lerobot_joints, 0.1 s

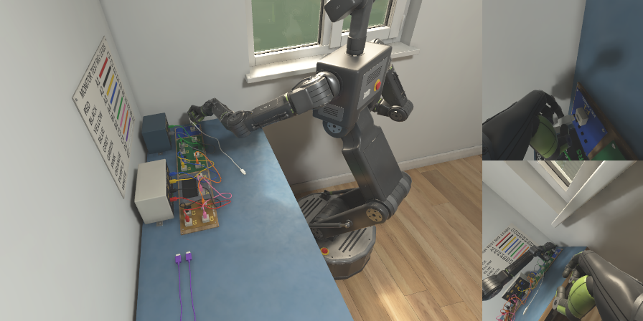R joints -35 13 7 131 93 -50 9, 279 -84 130, 0 100 -9, 100 0 -1, 9, tips 18 30 106, 18 64 108, 7 44 74, -10 40 66, -21 39 60. L joints 58 34 -66 61 12 -38 0, 716 341 57, 45 64 -62, -82 57 0, 4, tips 18 -33 107, 19 -59 109, 6 -46 61, -11 -44 55, -22 -43 50. Torso joints 426. Base. Camera -451 1067 898, 56 -52 -65, -72 -69 -9
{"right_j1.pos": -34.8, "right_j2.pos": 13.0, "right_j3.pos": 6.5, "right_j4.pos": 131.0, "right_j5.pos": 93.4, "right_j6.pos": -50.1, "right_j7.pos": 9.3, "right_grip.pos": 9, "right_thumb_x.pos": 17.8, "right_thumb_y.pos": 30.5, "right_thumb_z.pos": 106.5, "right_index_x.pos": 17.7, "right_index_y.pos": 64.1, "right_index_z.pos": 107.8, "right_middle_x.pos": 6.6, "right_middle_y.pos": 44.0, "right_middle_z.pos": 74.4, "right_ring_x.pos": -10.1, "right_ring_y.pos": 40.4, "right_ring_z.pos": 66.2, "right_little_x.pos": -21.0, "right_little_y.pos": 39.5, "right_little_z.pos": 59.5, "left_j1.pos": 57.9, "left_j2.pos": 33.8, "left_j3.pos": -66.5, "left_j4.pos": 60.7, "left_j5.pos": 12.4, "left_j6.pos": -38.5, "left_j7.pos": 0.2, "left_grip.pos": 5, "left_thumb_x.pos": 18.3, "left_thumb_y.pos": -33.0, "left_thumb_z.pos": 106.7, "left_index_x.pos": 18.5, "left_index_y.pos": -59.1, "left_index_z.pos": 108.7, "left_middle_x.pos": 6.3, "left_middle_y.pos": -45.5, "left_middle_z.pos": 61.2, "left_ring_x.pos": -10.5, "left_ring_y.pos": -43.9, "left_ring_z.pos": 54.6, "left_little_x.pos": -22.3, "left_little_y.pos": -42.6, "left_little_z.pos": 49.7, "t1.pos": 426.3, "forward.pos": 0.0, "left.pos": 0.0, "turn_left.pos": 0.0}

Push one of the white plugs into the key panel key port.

{"right_j1.pos": -34.8, "right_j2.pos": 13.0, "right_j3.pos": 6.5, "right_j4.pos": 131.0, "right_j5.pos": 93.4, "right_j6.pos": -50.1, "right_j7.pos": 9.3, "right_grip.pos": 9, "right_thumb_x.pos": 17.8, "right_thumb_y.pos": 30.4, "right_thumb_z.pos": 106.5, "right_index_x.pos": 17.8, "right_index_y.pos": 64.2, "right_index_z.pos": 108.2, "right_middle_x.pos": 6.6, "right_middle_y.pos": 44.1, "right_middle_z.pos": 74.5, "right_ring_x.pos": -9.9, "right_ring_y.pos": 40.3, "right_ring_z.pos": 66.2, "right_little_x.pos": -21.2, "right_little_y.pos": 39.5, "right_little_z.pos": 59.3, "left_j1.pos": 56.6, "left_j2.pos": 33.4, "left_j3.pos": -66.4, "left_j4.pos": 61.5, "left_j5.pos": 6.3, "left_j6.pos": -39.4, "left_j7.pos": 2.5, "left_grip.pos": 0, "left_thumb_x.pos": 18.9, "left_thumb_y.pos": -44.9, "left_thumb_z.pos": 100.0, "left_index_x.pos": 20.1, "left_index_y.pos": -47.8, "left_index_z.pos": 101.7, "left_middle_x.pos": 6.3, "left_middle_y.pos": -45.7, "left_middle_z.pos": 62.1, "left_ring_x.pos": -10.5, "left_ring_y.pos": -43.8, "left_ring_z.pos": 55.5, "left_little_x.pos": -22.3, "left_little_y.pos": -41.6, "left_little_z.pos": 50.7, "t1.pos": 426.3, "forward.pos": -0.1, "left.pos": -0.1, "turn_left.pos": 0.0}
